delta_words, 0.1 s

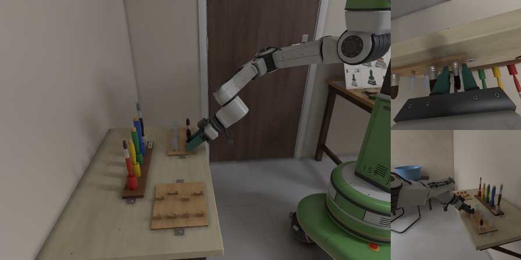R -42 495 847, -78 63 1, -1 0 -100, 30. Camera 526, -2 46 89, 100 4 0

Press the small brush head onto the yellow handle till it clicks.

R left 2 down 2 away 1 close 30
